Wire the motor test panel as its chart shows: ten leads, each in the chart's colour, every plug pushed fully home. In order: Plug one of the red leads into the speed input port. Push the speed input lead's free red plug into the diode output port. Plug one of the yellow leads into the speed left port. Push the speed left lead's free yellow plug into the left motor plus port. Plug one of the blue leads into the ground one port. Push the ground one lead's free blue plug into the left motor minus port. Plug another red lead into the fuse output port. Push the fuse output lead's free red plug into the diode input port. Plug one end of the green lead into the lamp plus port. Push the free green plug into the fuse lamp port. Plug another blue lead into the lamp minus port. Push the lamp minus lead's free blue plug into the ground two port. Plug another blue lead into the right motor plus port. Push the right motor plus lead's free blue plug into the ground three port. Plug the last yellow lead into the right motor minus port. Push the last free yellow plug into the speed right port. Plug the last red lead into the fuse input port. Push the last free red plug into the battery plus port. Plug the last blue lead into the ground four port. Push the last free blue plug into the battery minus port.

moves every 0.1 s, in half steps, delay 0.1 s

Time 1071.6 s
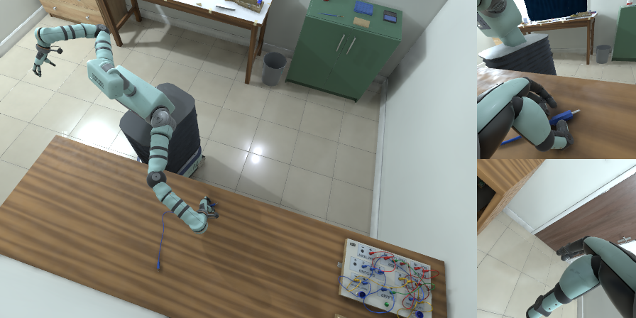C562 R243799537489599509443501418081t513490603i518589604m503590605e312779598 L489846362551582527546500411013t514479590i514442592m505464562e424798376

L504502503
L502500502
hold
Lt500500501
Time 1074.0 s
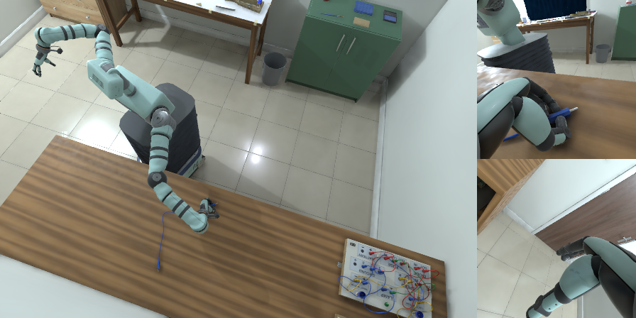C562 R243799537488599509443501418081t513490603i518589604m503590605e312779598 L489847362551582526546500411001t515474590i516455591m505464556e424799376

L502480502m500499498
L502458500t502483490i504518485
L503430494498498500500t502487492i504515488m500499498
L506410487492496497500t501492495i503511492m500499498
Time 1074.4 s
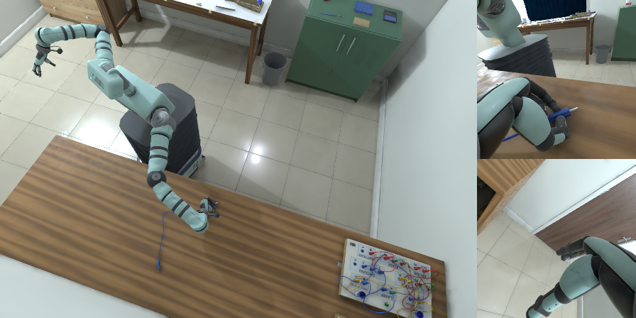C562 R243799537488599509443501418081t513490603i518589604m503590605e312779598 L490842362551582526546500411001t515473590i516455592m505463554e424796376

L512408475481488493500t501493495
L515414468469480492500t501490494i503512491
L517426464463476491500t501488493i503514489
L519442462461474491500t502486492i504516488m500500501
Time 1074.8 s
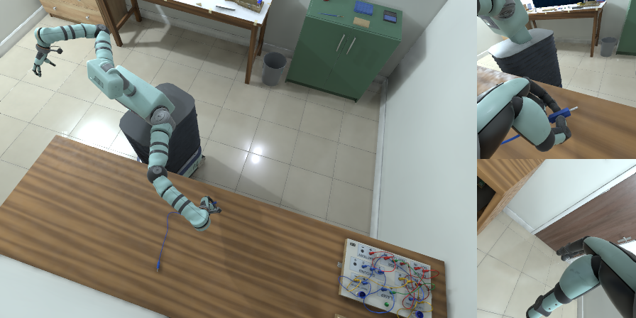C562 R243799537488599509443501418081t513490603i518589604m503590605e312779598 L492823356552583519554485417002t515473590i516455592m505462552e428782376

L518456460461474492500t502484490i504517486
L518464458461474492500t502482489i505519484
L518470458461472492500
L518476460460472494500
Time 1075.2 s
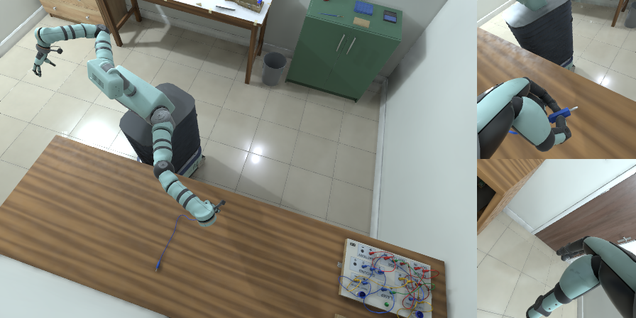C562 R243799537488599509443501418081t513490603i518589604m503590605e312779598 L496813347555583505567460438002t515473590i516455592m505462552e436776378

L518480460460474496500
L515484462462474497500
L512488469470480498500
L509492479478486499500
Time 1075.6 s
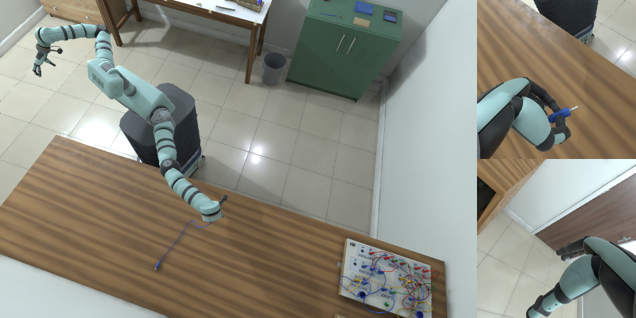C562 R243799537488599509443501418081t513490603i518589604m503590605e312779598 L499809337558581494576443467002t515473590i516455591m505462553e443775380

L505496491
L502498498496498499500t502484490i504518486
Lt501488492i503515489m500500499
Lt501492495i503511492
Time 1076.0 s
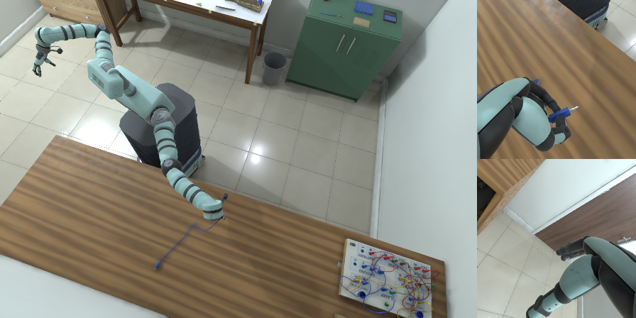C562 R243799537488599509443501418081t513490603i518589604m503590605e312779598 L501808334559580490577440478002t515473590i516455592m505462553e444775380

Lt501494496i502509494
hold
Lm500500501 B498503500
B495509500
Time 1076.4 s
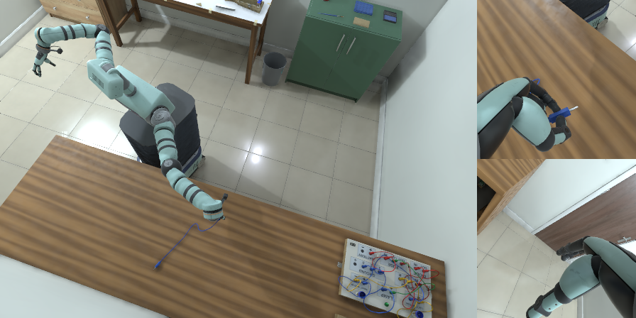C562 R243799537488599509443501418081t513490603i518589604m503590605e312779598 L501808334559580490577440478002t515473590i516455592m505462552e444775380

B492515500
B489521500
B486527500
B483532500
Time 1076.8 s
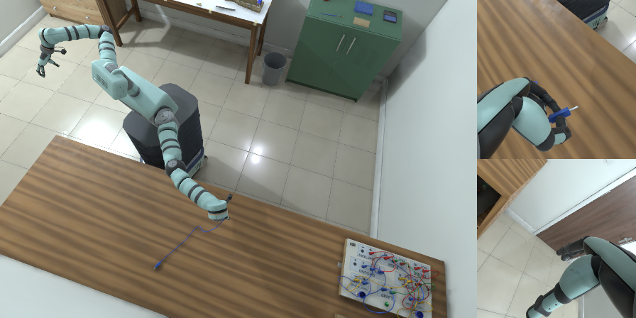C562 R250800536489599509443501418081t513490603i518589604m503590605e320779597 L507808333560580490577440478002t515473590i516455591m505462553e451775380

B480537500
B477541500
B475546500
B473550501
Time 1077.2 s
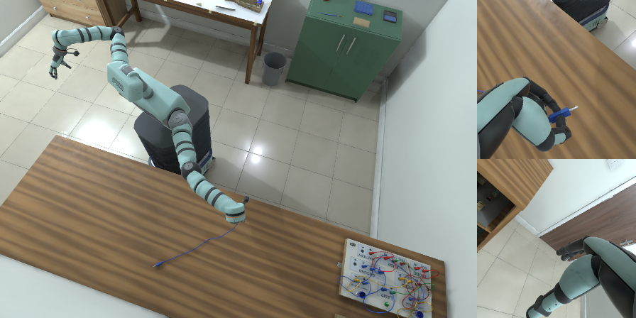C562 R268800534489599509443501418081t513490603i518589604m503590605e338779595 L526808331560580490577440478002t515473590i516455591m505462553e469775378

B471553501
B470556500
B469559500
B467561500
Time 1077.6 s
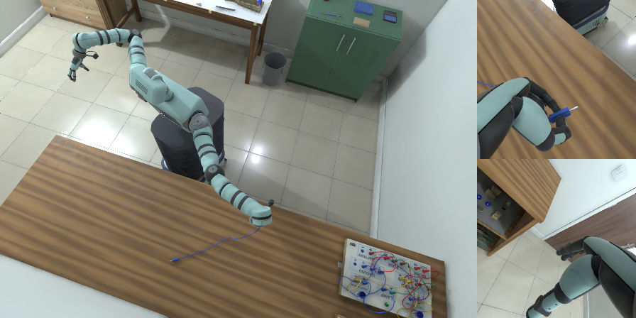C562 R295799532489599509443501418081t513490603i518589604m503590605e364779593 L553808329559580490577440478002t515473590i516455591m505462553e496775375

L502498502 B467561500
B467561500
B467562500
B467561500
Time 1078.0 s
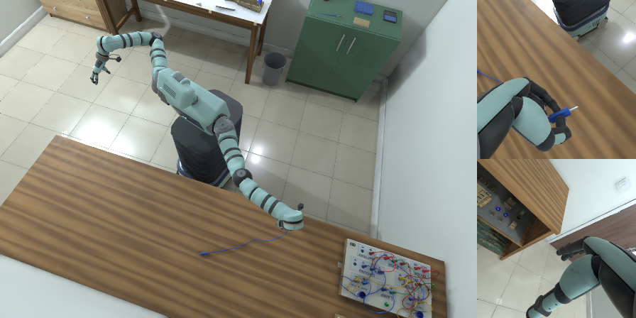C562 R327799528488599509443501418081t513490603i518589604m503590605e395779589 L584808326559580490577440478002t515473590i516455591m505462553e527775372

B468559501
B469558501
B470555500
B472552500
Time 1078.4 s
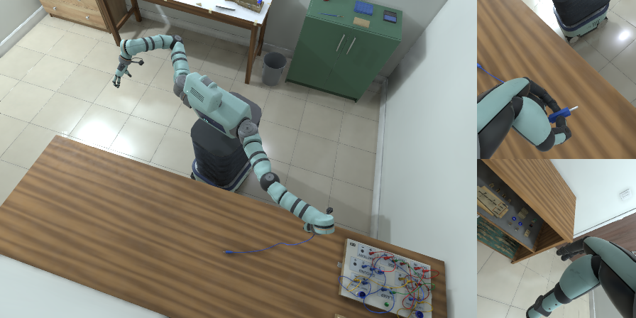C562 R357799525488599509443501418081t513490603i518589604m503590605e426779586 L615808323559580490577440478002t515473590i516455591m505462553e557775369

B474548500
B476544500
B479540500
B481535500
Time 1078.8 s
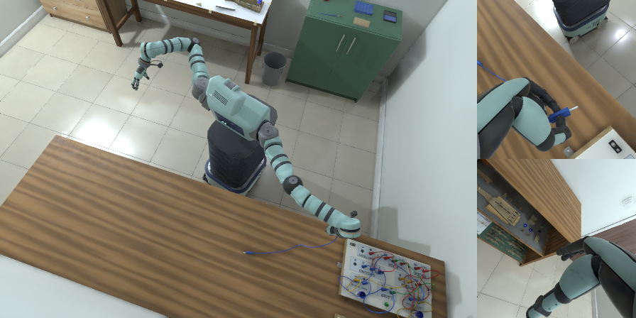C562 R382799522488599509443501418081t513490603i518589604m503590605e450779584 L640808320559580490577440478002t515473590i516455591m505462553e582775366

B484529500
B487523500
B490518500
B494512500
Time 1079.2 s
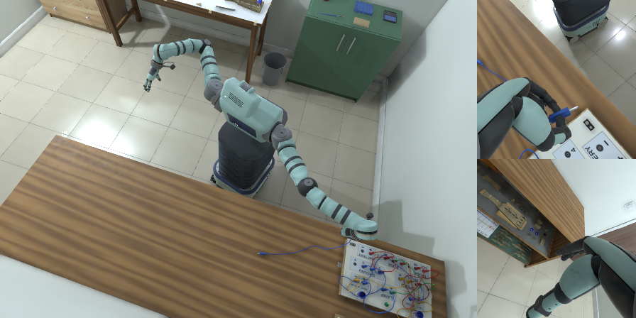C562 R397799521488599509443501418081t513490603i518589604m503590605e466779582 L655808319559580490577440478002t515473590i516455591m505462553e597775365

B497506500
hold
hold
hold
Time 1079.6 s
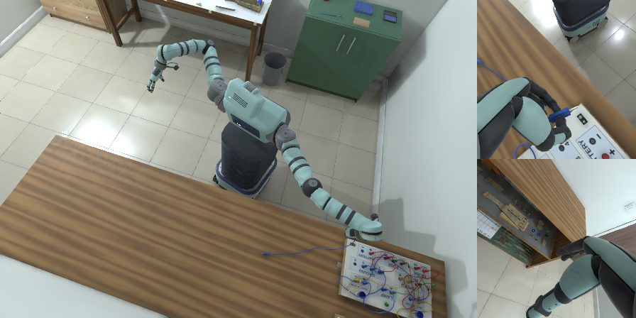C562 R401799520488599509443501418081t513490603i518589604m503590605e469779582 L659808318559580490577440478002t515473590i516455591m505462553e601775365

hold
hold
hold
hold
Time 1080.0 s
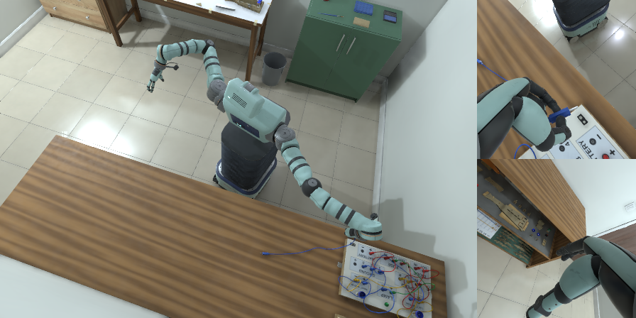C562 R401799521488599509443501418081t513490603i518589604m503590605e470779582 L659808319559580490577440478002t515473590i516455591m505462553e601775365

L500496502498498500500
L503494492490494501500
L508494483482488499500
L514496472472478500500
